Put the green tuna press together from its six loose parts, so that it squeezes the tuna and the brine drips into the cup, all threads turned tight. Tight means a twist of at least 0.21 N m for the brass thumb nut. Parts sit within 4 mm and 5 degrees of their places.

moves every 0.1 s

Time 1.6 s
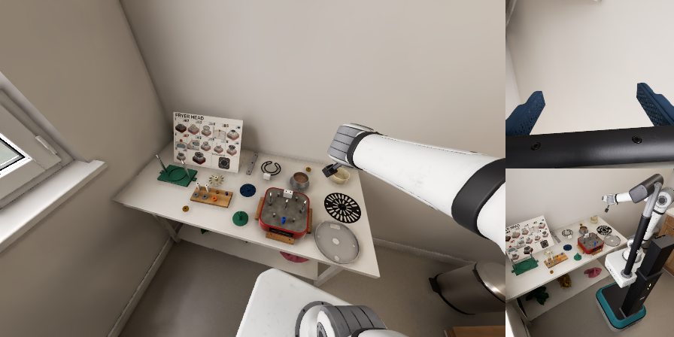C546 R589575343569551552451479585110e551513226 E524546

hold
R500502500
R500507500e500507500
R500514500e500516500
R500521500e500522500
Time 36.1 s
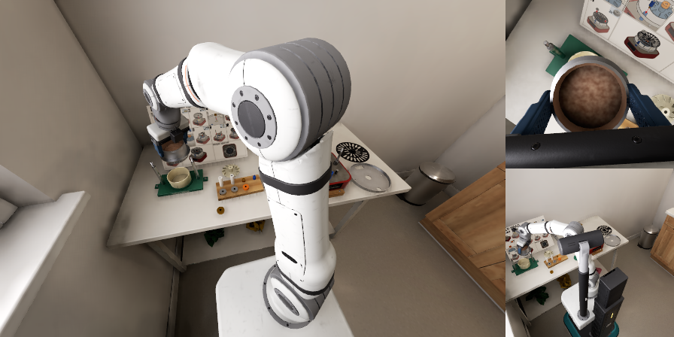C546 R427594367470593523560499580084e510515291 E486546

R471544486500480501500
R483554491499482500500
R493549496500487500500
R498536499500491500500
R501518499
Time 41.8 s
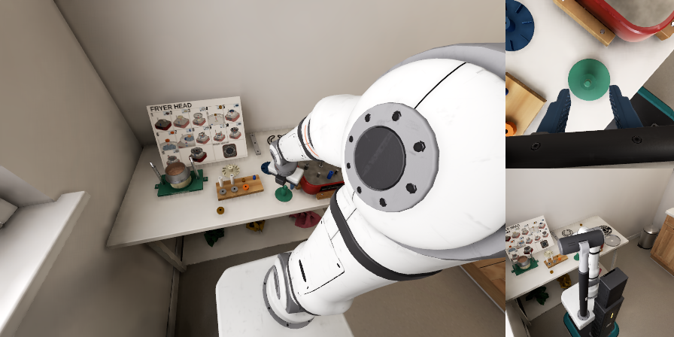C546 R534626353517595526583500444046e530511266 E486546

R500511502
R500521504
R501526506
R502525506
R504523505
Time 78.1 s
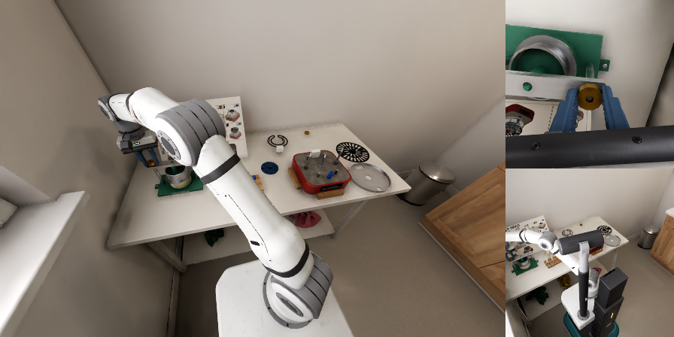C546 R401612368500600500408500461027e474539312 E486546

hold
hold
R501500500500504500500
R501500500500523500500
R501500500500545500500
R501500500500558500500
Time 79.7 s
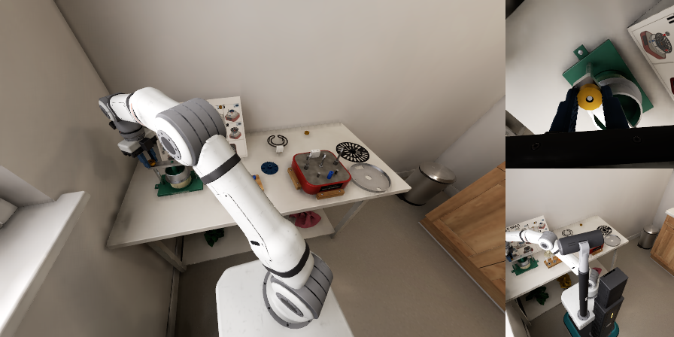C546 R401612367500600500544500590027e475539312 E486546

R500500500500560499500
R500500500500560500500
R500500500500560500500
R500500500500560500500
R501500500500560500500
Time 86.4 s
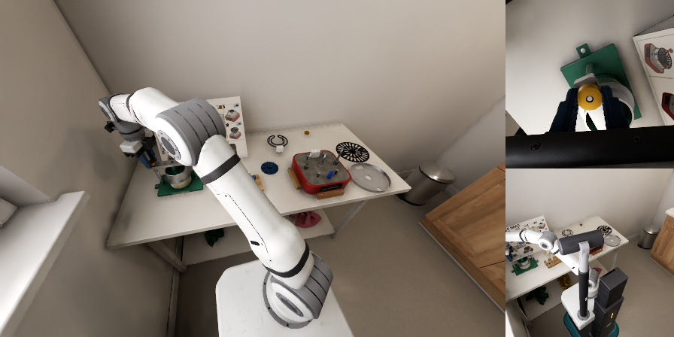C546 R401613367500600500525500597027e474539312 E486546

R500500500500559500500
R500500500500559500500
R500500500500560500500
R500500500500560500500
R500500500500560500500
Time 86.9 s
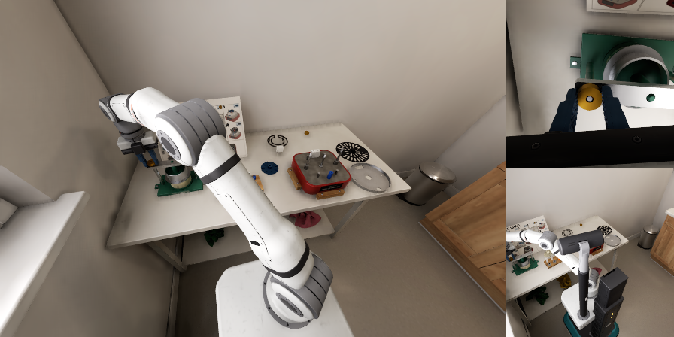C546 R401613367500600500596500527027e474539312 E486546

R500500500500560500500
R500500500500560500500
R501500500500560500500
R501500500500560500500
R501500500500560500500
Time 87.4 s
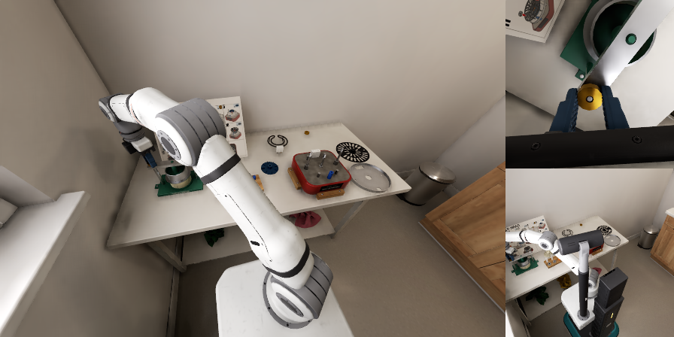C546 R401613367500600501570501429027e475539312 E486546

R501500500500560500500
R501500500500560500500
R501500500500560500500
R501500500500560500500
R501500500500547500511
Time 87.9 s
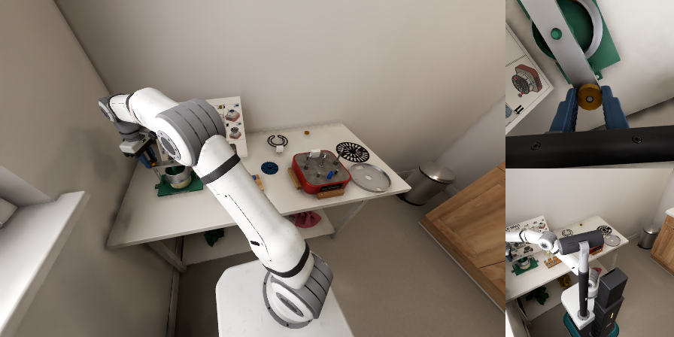C546 R401613367500600501474501404027e474539312 E486546

R501500500500524500500
R501499500500507500500
hold
hold
hold
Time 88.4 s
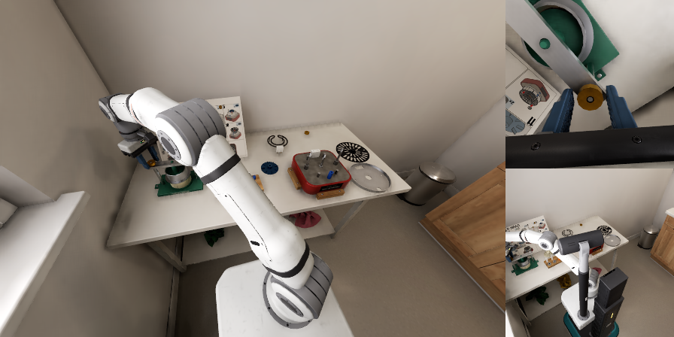C546 R401613368500600501462501407038e474539312 E486546

R500500500500487500500
R500500500500464500500
R500500500500446500500
R500500500500439500500
R500500500499438500500
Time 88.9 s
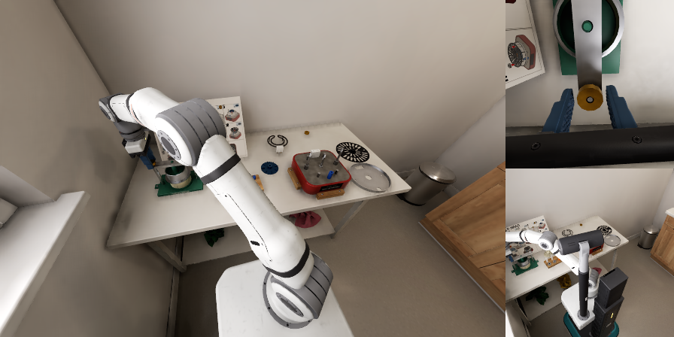C546 R401613368500600501536501407038e474539312 E486546

R500500500499438500500
R500500500500438500500
R500500499500438500500
R500499499500438500500
R500500500500439500500
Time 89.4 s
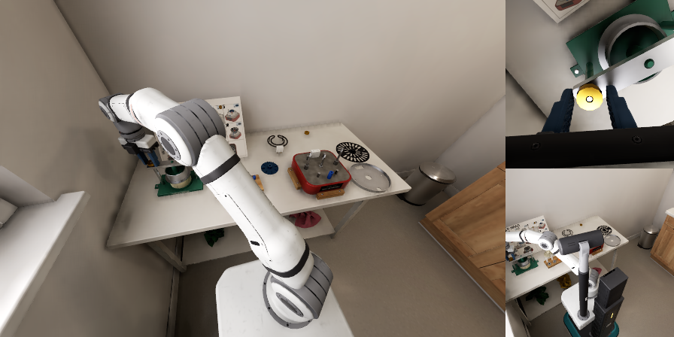C546 R401613367500600500599500489038e474539312 E486546

R500500500500439500500
R500500500500438500500
R500500500500438500500
R500500500500438500500
R500499500500439500500
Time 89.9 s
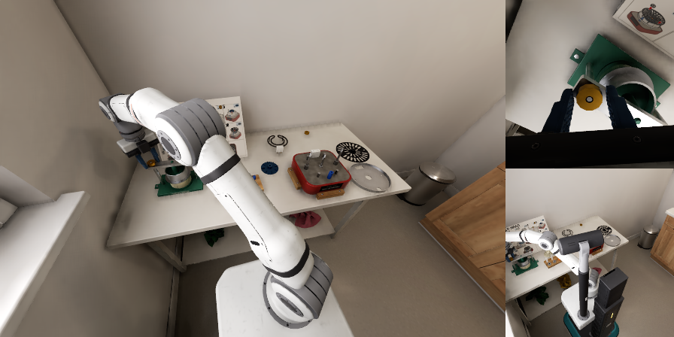C546 R401613368500600500556500583038e474539312 E486546

R500499500500439500500
R501500500500438500500
R501500500500438500500
R500500500500451500480
R500499500500475500500
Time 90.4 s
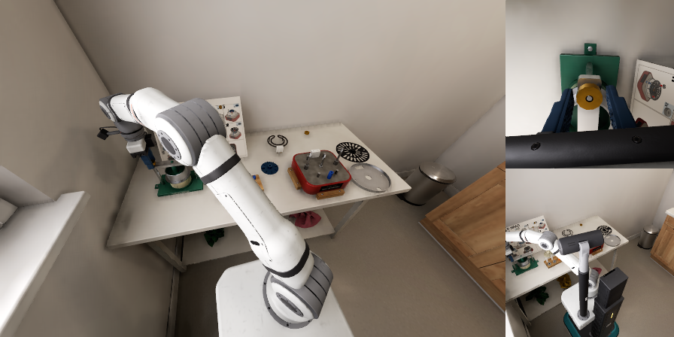C546 R401613368500600500463500593038e474539312 E486546

R500500500500493500500
hold
R500500500500500500500
hold
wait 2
R500500500500523500500
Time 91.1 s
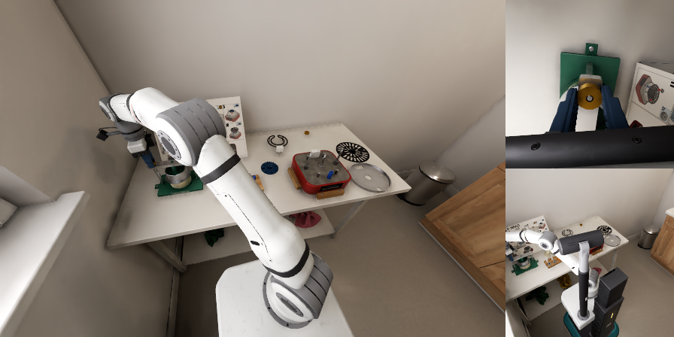C546 R401613368500600500463500593027e474539312 E486546

R500500500500546500500
R500500500500558500500
R500500500500558500500
R500500500500559500500
R500500500500559500500
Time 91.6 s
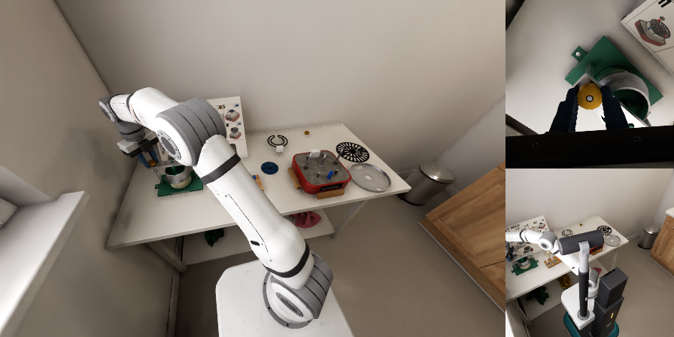C546 R401613367500600500559500581027e475539312 E486546

R500500500500559500500
R500500501500558500500
R500500501500558500500
R500500501500559500500
R500500501500559500500
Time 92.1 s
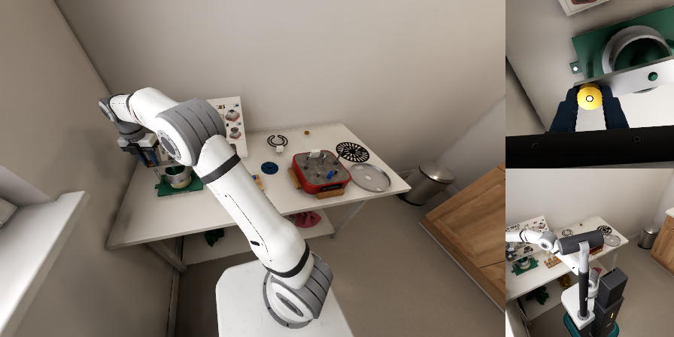C546 R401613367500600500600500490027e474539312 E486546

R501500501500559500500
R501500501500559500500
R501500501500557500500
R501500501500548500500
R501500501500538500500
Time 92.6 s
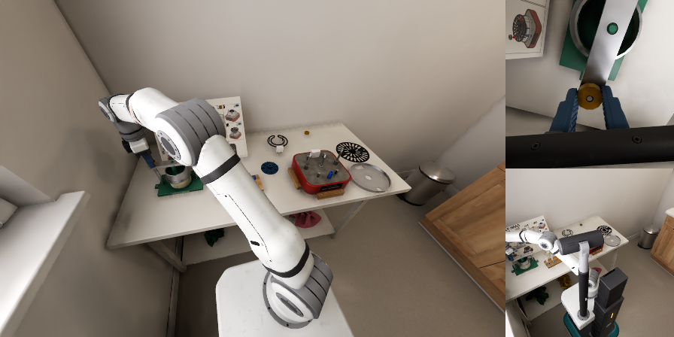C546 R401613367500600501551501414027e474539312 E486546

R501500501500530500500
R501500500500524500500
R501500500500519500500
R501500500500515500500
R501500500500509500500
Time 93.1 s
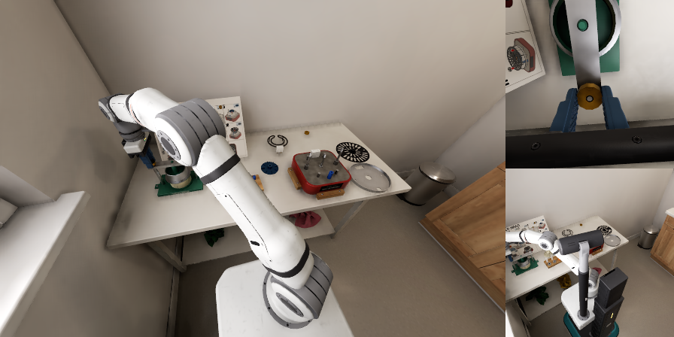C546 R401613367500600501518501402027e474539312 E486546

hold
hold
R501500500500501500515
hold
hold
hold
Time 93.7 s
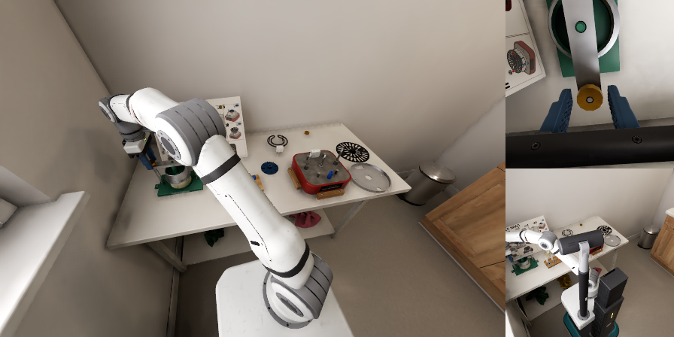C546 R401613368500600501517501401042e474539312 E486546

hold
hold
R500486500
R504473499500499500500
R521465496501495499500
R540468493502492497500
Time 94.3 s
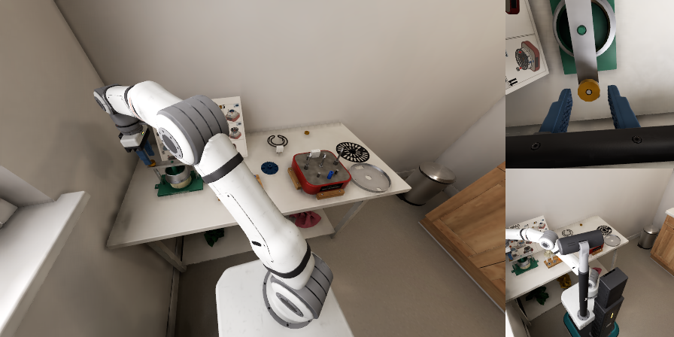C546 R405604367500600501519501402042e478536310 E486546

R557477496503489496500
R564488503503488496506
R566499515502489496500
R565505524502490497500
R562510531502491497500
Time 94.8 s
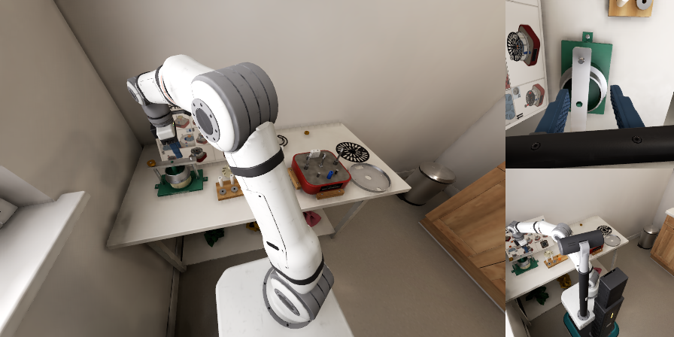C546 R435599371505600506538504407048e497523304 E486546

R561511534503491497500
R559512536503491497500
R559512537503490496500
R559512537502490496500
R559512536503490497500
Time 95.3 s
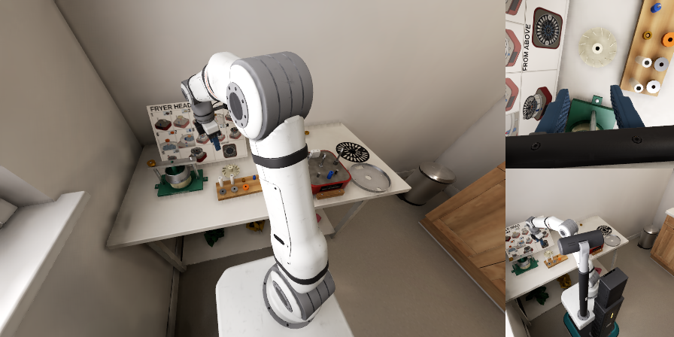C546 R466605389509599512553505415048e507521307 E486546

R559512537503490497500
R559511537503490497500
R559512537503491496500
R559513537503491496500
R558512536503490497500
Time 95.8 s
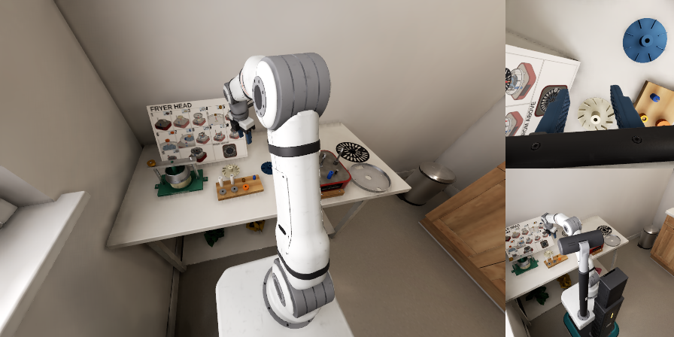C546 R496612408511598518567506426048e516523315 E486546

R558512537503490497500
R559512537503490497500
R559512537503490497500
R559513537503490497500
R558513537504491497500
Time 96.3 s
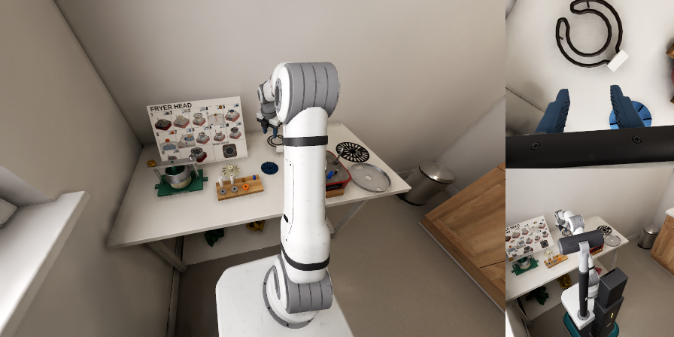C546 R526618427512596524579505440048e525528327 E486546

R558512537504491496500
R558512538503490496500
R559512538503490497500
R559513538503491497500
R558512537503491497500
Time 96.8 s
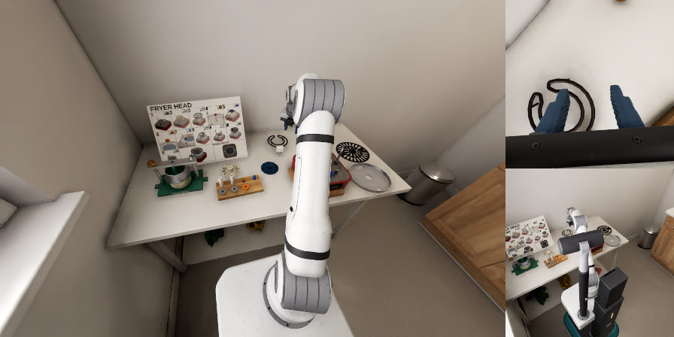C546 R556624446512594531589503454048e538540340 E486546

R557513537503491497500
R555516537503491497500
R551519535503492497500
R537521529503492498500
R522520521503493498500
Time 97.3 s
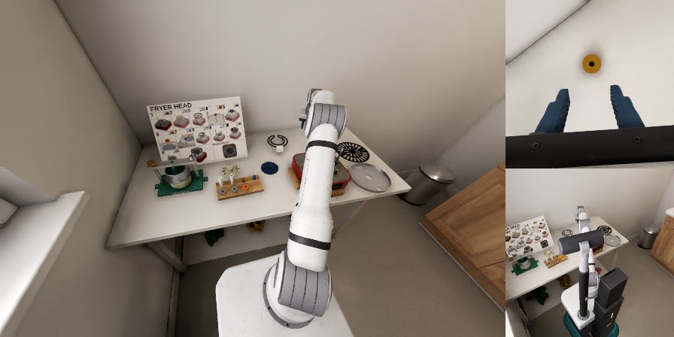C546 R582633463511593536595501468048e552560354 E486546

R509512511502495498500
hold
R500499501501500500500
hold
hold
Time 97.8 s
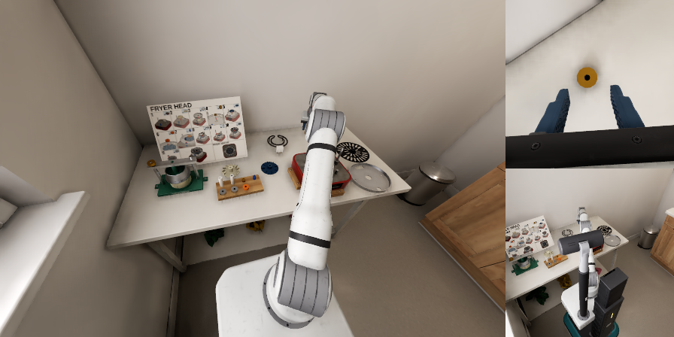C546 R584636466511592538596500472048e553564356 E486546

R500505505501501500500
R500511509
R500518511500501500500
R501518510
R502516508
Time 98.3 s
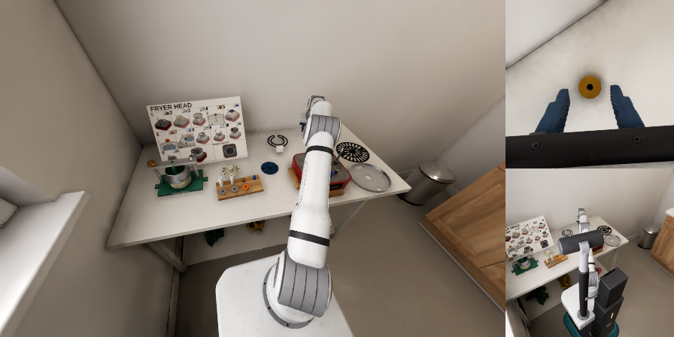C546 R584641470512592539596500471048e554571359 E486546

R502513506
R501508503
hold
R500499500
R500499500500500500470
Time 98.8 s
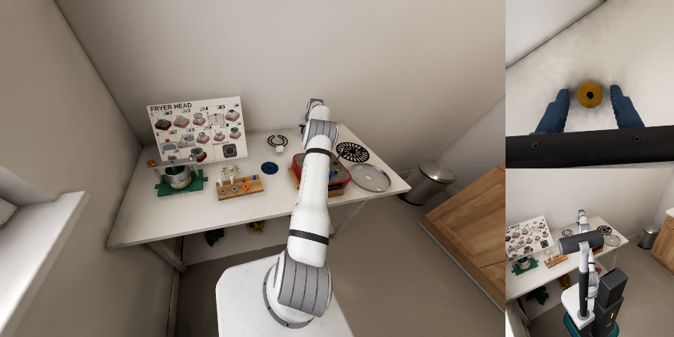C546 R585645472512591539596500471048e554575361 E486546

hold
hold
hold
hold
hold
